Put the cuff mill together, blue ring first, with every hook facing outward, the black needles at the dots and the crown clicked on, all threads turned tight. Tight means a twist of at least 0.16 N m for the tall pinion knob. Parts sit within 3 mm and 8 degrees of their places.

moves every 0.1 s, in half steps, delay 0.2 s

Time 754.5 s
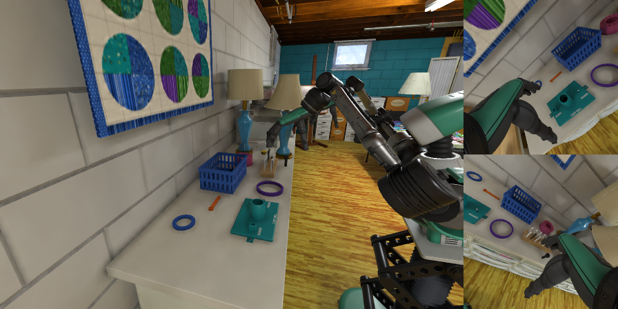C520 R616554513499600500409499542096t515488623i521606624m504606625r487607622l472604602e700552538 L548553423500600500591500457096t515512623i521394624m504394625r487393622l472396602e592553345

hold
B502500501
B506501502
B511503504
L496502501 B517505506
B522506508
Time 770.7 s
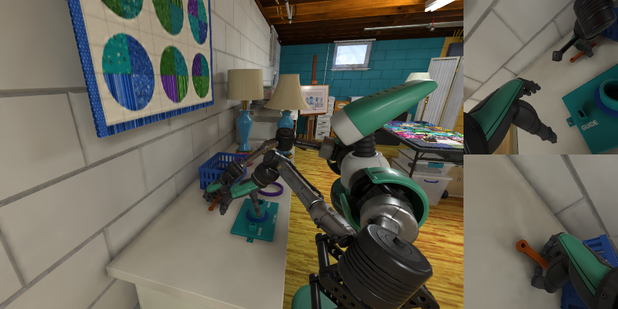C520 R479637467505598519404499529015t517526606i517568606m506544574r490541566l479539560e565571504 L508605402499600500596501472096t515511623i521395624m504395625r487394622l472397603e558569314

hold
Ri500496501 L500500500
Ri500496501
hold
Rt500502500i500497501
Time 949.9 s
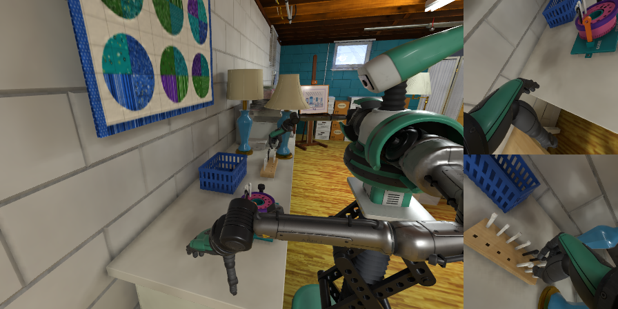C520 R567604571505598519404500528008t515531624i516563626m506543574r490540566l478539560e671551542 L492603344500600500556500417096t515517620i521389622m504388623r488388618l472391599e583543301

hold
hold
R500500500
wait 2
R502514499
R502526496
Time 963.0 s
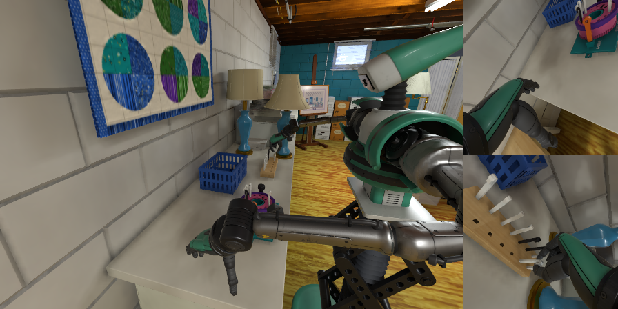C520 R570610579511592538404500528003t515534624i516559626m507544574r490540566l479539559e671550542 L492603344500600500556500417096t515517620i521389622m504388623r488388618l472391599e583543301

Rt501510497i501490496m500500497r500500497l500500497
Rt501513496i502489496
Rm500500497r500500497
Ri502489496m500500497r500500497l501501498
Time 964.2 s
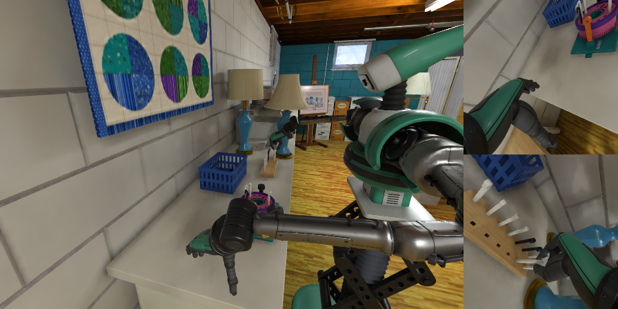C520 R570602578511592538404500528001t515535624i516557625m507544565r490541557l478541552e671550542 L492603344500600500556500417096t515517620i521389622m504388623r488388618l472391599e583543301

R482458435500478500500m500501498r500501499e503506498
R471458401500466500500e500506500
R464452377500458500500e489498505
R460448365500454500500t502512496r499501499e478490510
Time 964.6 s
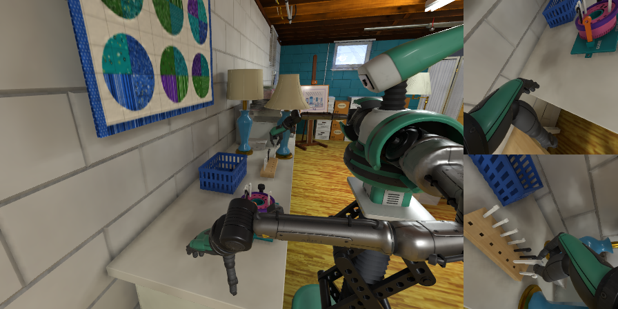C520 R565592562503592539400499509001t515535624i516557625m507545562r490542557l478542551e672551541 L492603344500600500556500417096t515517620i521389622m504388623r488388618l472391599e583543301

R459448360498452501500
R458448359498450501500
R458452359497450499500
R457456357497450499500
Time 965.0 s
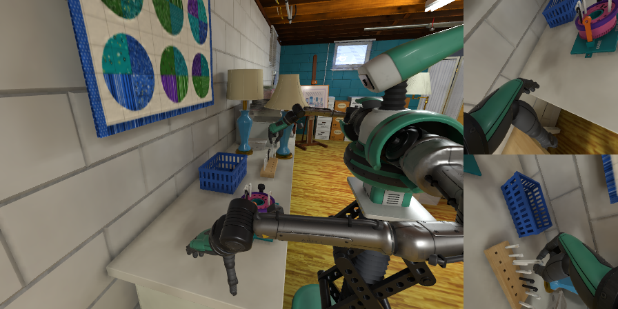C520 R557582537491592539402499479001t515535624i516557625m507545562r490542556l478542551e666547544 L492603344500600500556500417096t515517620i521389622m504388623r488388618l472391599e583543301

R456464355498450501500
R455476354498448501500
R455484351497448499500e399444504
R455492351496448501500e391440493
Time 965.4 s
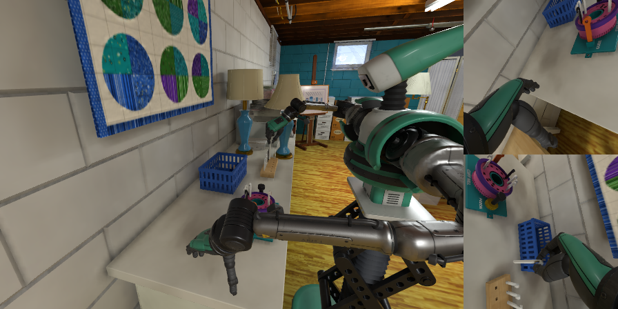C520 R547575507477592533416499445001t515535624i516557625m507545562r490542556l478542551e649538548 L492603344500600500556500417096t515517620i521389622m504388623r488388618l472391599e583543301

R454498352497448502500e385444482
R454502352497448502500e376456469
R455502354498448501500e377462459
R458500369496452501500e389472452
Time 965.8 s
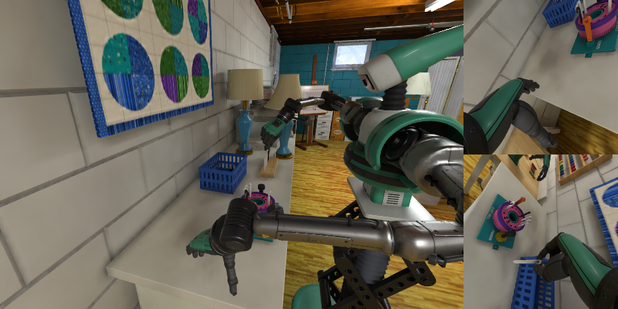C520 R537574476467592522442499418001t515535624i516557625m507545562r490542556l478542551e625526545 L492604344500600500556500417096t515517620i521389622m504388623r488388618l472391599e583543301

R464506389496460501500
R474528421497472502500
R484550453498484501500
R492562478498492501500
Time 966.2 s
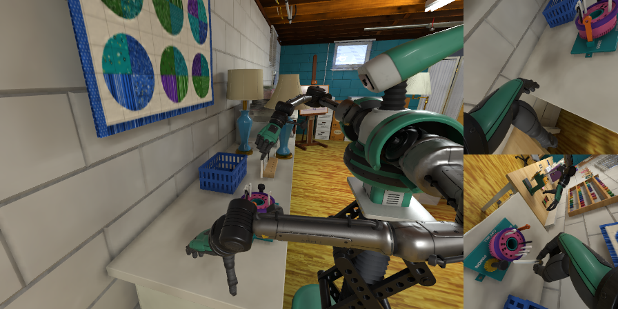C520 R530576452462592511468499405001t515535624i516557625m507545562r490542556l478542551e605523535 L492604344500600500556500417096t515517620i521389622m504388623r488388618l472391599e583543301

R497560492
R500544500
R501524502e496506498
R500510500e500498500
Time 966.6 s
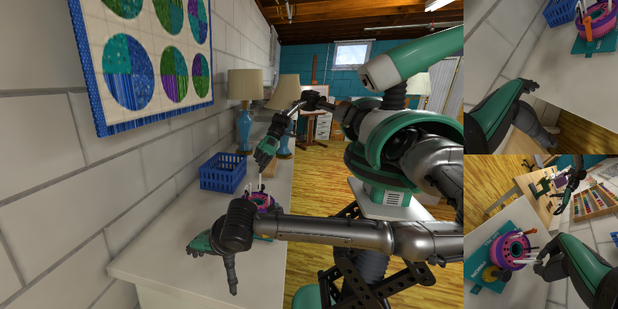C520 R529588449462592510471498404001t515535624i516557625m507545562r490542556l478542551e601528534 L492603344500600500556500417096t515517620i521389622m504388623r488388618l472391599e583543301

hold
hold
hold
hold
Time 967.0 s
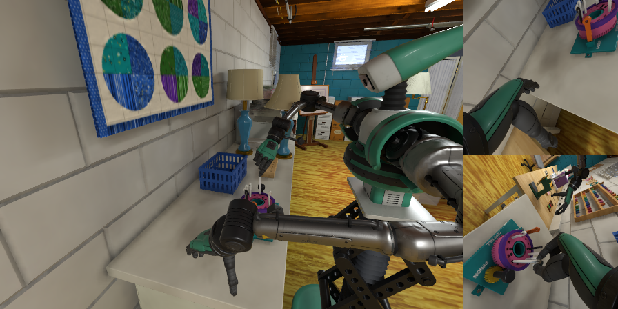C520 R529589449461592510471498404001t515535624i516557625m507545562r490542556l478542551e601528534 L492603344500600500556500417096t515517620i521389622m504388623r488388618l472391599e583543301

R503502498499500503500
R507508495501500504500
R506510498
R503510501
R500510500
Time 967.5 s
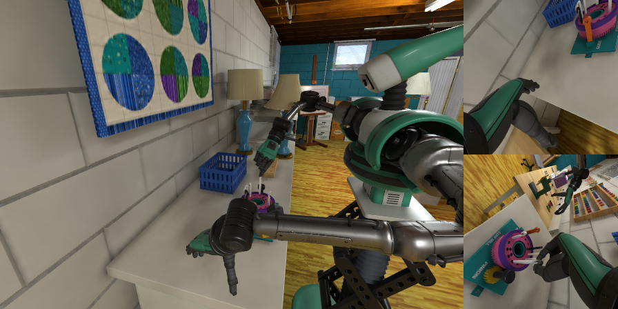C520 R529590448460591510471498404001t515535624i516557625m507545562r490542556l478542551e601528534 L492603344500600500556500417096t515517620i521389622m504388623r488388618l472391599e583543301

R500508500
R500504500
hold
hold
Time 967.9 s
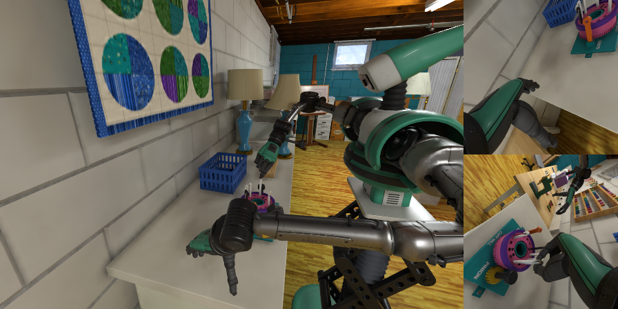C520 R529592449460591510471498404001t515535624i516557625m507545562r490542556l478542551e600529534 L492603344500600500556500417096t515517620i521389622m504388623r488388618l472391599e583543301

R500502500
R500506500
hold
hold
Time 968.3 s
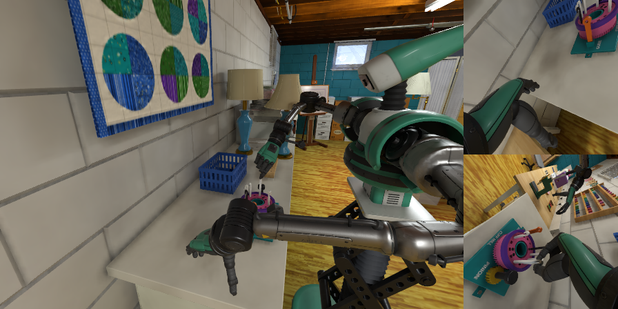C520 R529593448460591510471498404001t515535624i516557625m507545562r490542556l478542551e600529534 L492603344500600500556500417096t515517620i521389622m504388623r488388618l472391599e583543301

hold
R501514502
R501528502
R500536500
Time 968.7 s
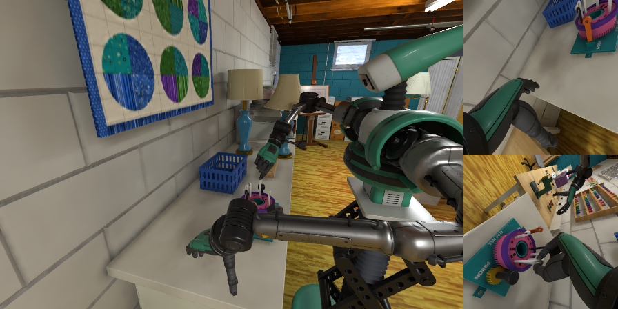C520 R529593449460591510471498404001t515535624i516557625m507545562r490542556l478542551e600530534 L492603344500600500556500417096t515517620i521389622m504388623r488388618l472391599e583543301

R500532500
R500522500
R502514499
hold
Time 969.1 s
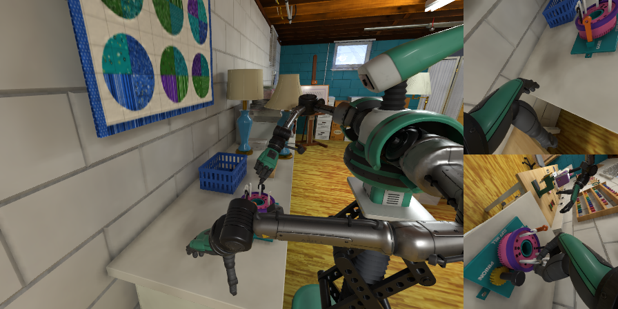C520 R529600449460591510471498404001t515535624i516557625m507545562r490542556l478542551e599533534 L492603344500600500556500417096t515517620i521389622m504388623r488388618l472391599e583543301

hold
hold
Rt501506498i501495498
R501498502t500499500i500499500
Ri500501500
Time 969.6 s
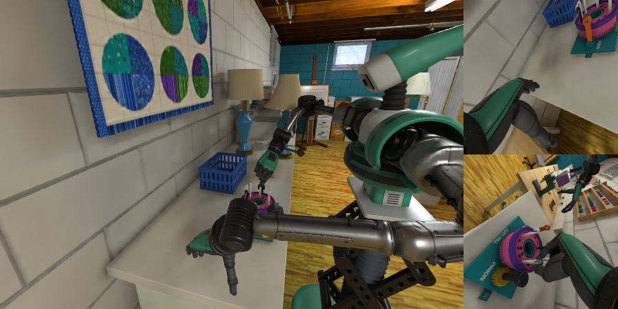C520 R529602449460591510471498404001t515535624i516557625m507545562r490542556l478542551e599534534 L492603344500600500556500417096t515517620i521389622m504388623r488388618l472391599e583543301

R500494500t500499500i500501500
R500476500t500498500i500502500e506480501
R501456504t500497500i499502500
R506452520500506500500i499502500
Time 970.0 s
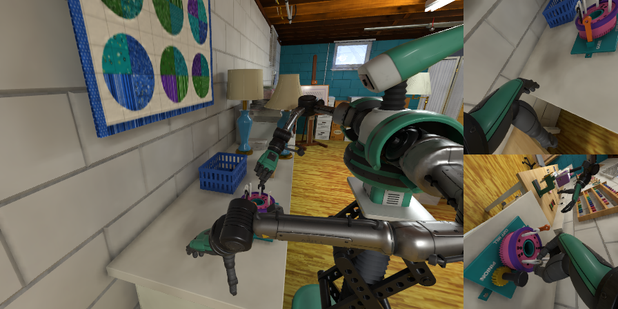C520 R529598449459591510472498404005t515532624i516559626m507545562r490542556l478542551e599532534 L492604344500600500556500417096t515517620i521389622m504388623r488388618l472391599e583543301

R510458539501514502500t500499500i499503500m500500502r500498503l500499503
R522482570501524502500m500499507r500498506
R531498598502532503500m500499505r500498506l501497504
R538508622502540503500m499499507r500500503l501499504e606524548
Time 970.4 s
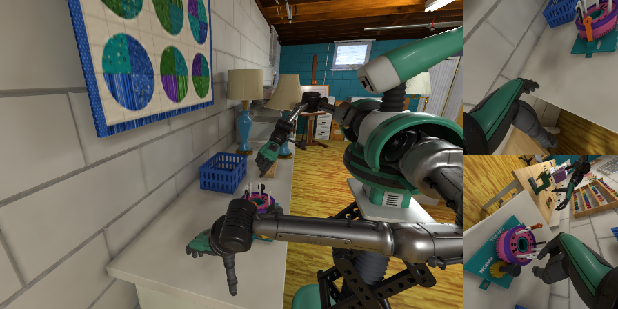C520 R532592457460590514463498407008t515531624i515562626m507545565r490541559l478541554e608530539 L492603344500600500556500417096t515517620i521389622m504388623r488388618l472391599e583544301

R540510635503544505500m499500505r500500502l501499504e622526542
R542508641505546504500m500500505r500500502l500501503
R543512640506548501500r500500502l500500502
R541510640506548501500m500500502r500500502
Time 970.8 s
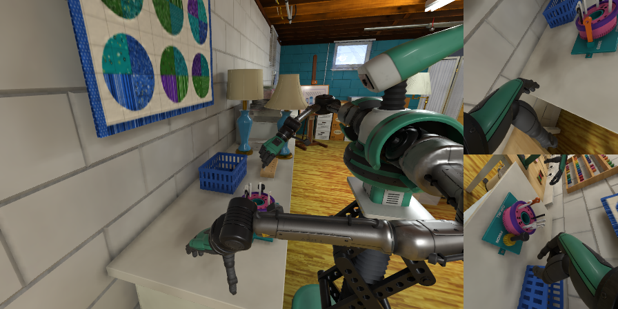C520 R541594485463589527436497423008t515530624i515563626m506544572r490540563l479539558e633536548 L492603344500600500556500417096t515517620i521389622m504388623r488388618l472391599e583543301

R539510641507548503500r500500502
R540510642507546503500
R541510644507546500500
R540510642507548500500
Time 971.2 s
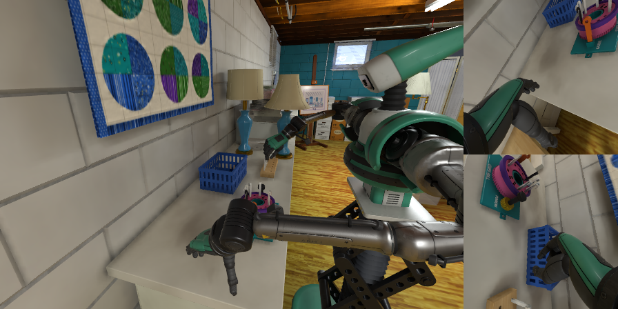C520 R550596515473587541414498449008t515530624i515563626m506544574r490540566l478539559e657544547 L492603344500600500556500417096t515517620i521389622m504388623r488388618l472391599e583543301

R540510642507548500500e560524478
R538510644507548500500e545524481
R537508645507546500500
R538510644507546500500
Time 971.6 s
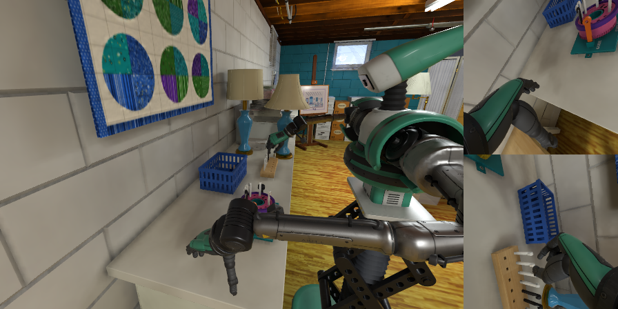C520 R560598549491585551401499485008t515530624i515563626m506544574r490540566l478539559e670549542 L492603344500600500556500417096t515517620i521389622m504388623r488388618l472391599e583543301

R537510642506546498500
R535508631506544498500e498502501
R532508617506538498500
R521512587504528499500
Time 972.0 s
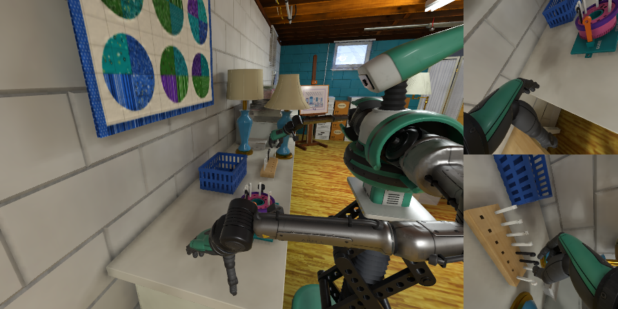C520 R568600574507584554401500513008t515530624i515563626m506544574r490540566l478539559e673550541 L492603344500600500556500417096t515517620i521389622m504388623r488388618l472391599e583543301

R511518555504518499500
R505520525
R501516509502504499500
R499508503
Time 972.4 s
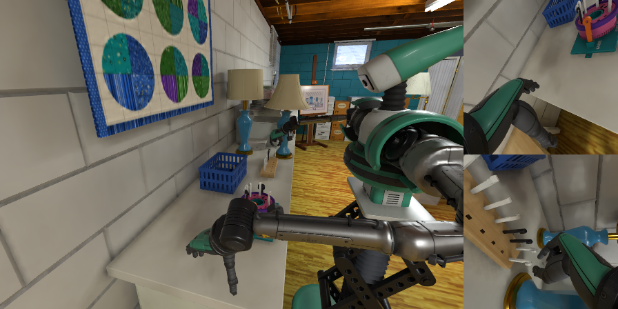C520 R572603587516583554404500528008t515530624i515563626m506544574r490540566l478539559e671549542 L492603344500600500556500417096t515517620i521389622m504388623r488388618l472391599e583543301

R500502500
hold
hold
hold
R501512497
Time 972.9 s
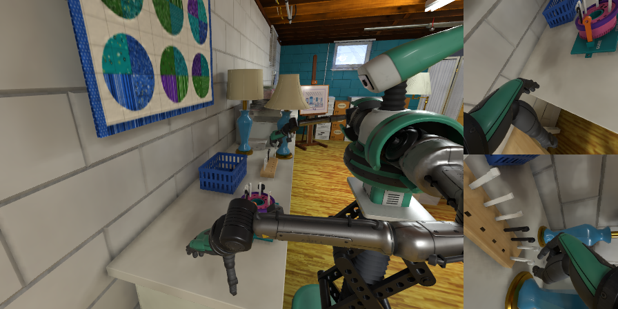C520 R572605588516582554404500529008t515530624i515563626m506544574r490540566l478539559e670549543 L492603344500600500556500417096t515517620i521389622m504388623r488388618l472391599e583543301

R502526496
R503528498
R502520499
R500508500
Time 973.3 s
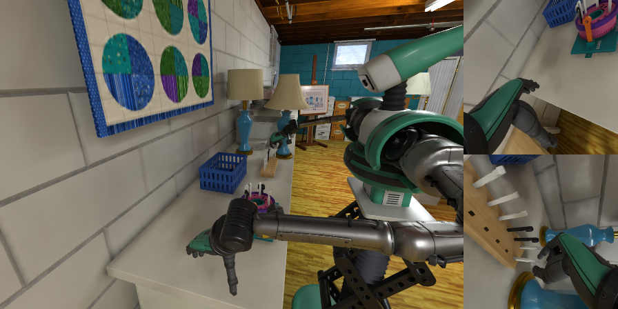C520 R573609587516582554404500529008t515530624i515563626m506544574r490540566l478539559e670549543 L492603344500600500556500417096t515517620i521389622m504388623r488388618l472391599e583543301

hold
hold
Rt500504500i501494500
hold
Rt500504500i501494500
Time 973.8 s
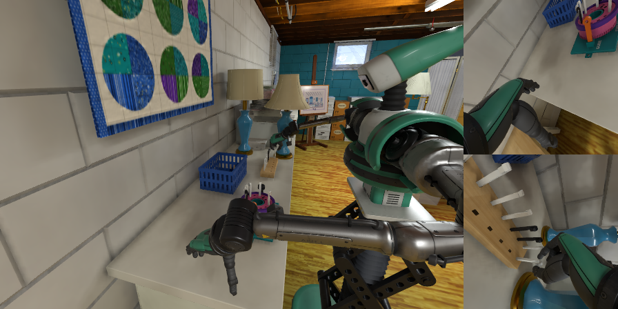C520 R573610587516582555404500529007t515531624i515562626m506544574r490540566l478539559e669549543 L492603344500600500556500417096t515517620i521389622m504388623r488388618l472391599e583543301

Rt500504500i501495500
Rt500503499i500495498
Rt501508497i501491496m500500497r500501498l501500498
Rt501512496i502488495r500500497
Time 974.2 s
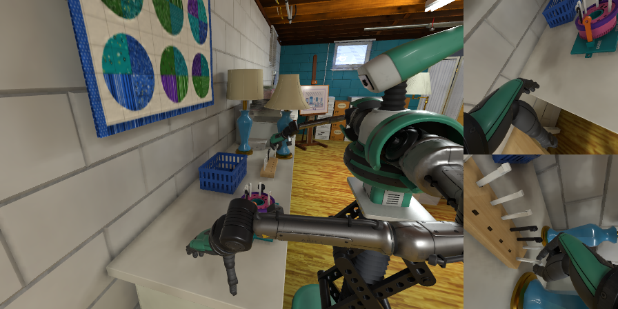C520 R573610587516582554404500529002t515533625i516557626m506544574r490540566l478539559e669549543 L492603344500600500556500417096t515517620i521389622m504388623r488388618l472391599e583543301

Rm500500497r500500497l501501497
Rt501512496m500500497r500500497
Rm500500497r500500497l501500498
Rm500500497r500500497l500500498
